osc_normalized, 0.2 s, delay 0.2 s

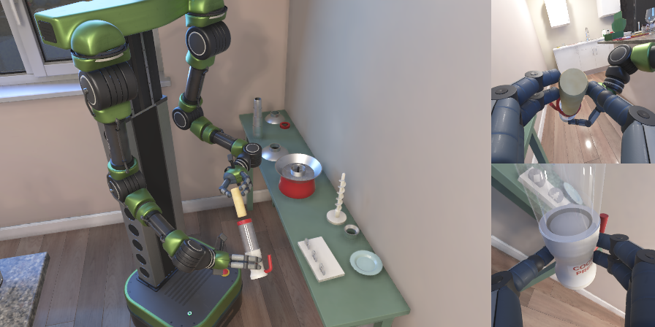R 492 -131 811, 75 60 -27, 55 -36 75, 39, tips 0 -28 145, 12 28 146, -12 28 146. L 345 -15 966, 58 -81 12, -76 -58 -30, 27, tips 0 22 145, 12 -22 146, -12 -22 146. Base. Camera 936 -833 1806, -45 67 -58, 84 55 -1

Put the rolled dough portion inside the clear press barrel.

[0.000, 0.000, 0.000, 0.000, 0.000, 0.000, 0.61, 0.000, 0.000, 0.000, 0.000, 0.000, 0.000, 0.000, 0.000, 0.000, 0.040, -0.027, -0.042, -0.017, -0.016, -0.007, 0.80, 0.000, 0.000, 0.000, 0.000, 0.000, 0.000, 0.000, 0.000, 0.000, 0.000, 0.000, 0.000]
